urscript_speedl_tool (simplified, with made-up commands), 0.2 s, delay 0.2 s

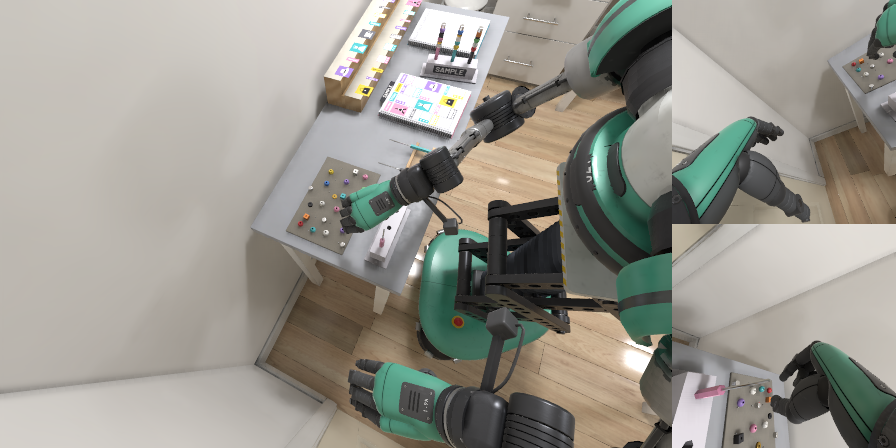R -20 607 263, -43 87 25, -78 -22 -59, 12, tips 15 28 125, 15 66 126, 7 44 74, -10 40 66, -22 39 60. L 43 521 -37, 0 100 0, 98 0 -22, 96, tips 15 12 123, 21 -106 124, 4 -106 125, -13 -107 122, -28 -104 102. Base. Camera 1537, -9 92 39, 100 10 0

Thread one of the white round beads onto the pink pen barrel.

right: speedl(in_tool([-0.035, 0.029, 0.069, 0.24, 0.42, 0.48]), a=5)
right: rq_move(224)
right: set_thumb([0.000, 0.000, 0.000])
right: set_index([0.000, 0.000, 0.000])
right: set_middle([0.000, 0.000, 0.000])
right: set_ring([0.000, 0.000, 0.000])
right: set_little([0.000, 0.000, 0.000])
left: speedl(in_tool([0.000, 0.000, 0.000, 0.00, 0.00, 0.00]), a=5)
left: rq_move(0)
left: set_thumb([0.000, 0.000, 0.000])
left: set_index([0.000, 0.000, 0.000])
left: set_middle([0.000, 0.000, 0.000])
left: set_ring([0.000, 0.000, 0.000])
left: set_little([0.000, 0.000, 0.000])
set_base([0.000, 0.000, 0.00])
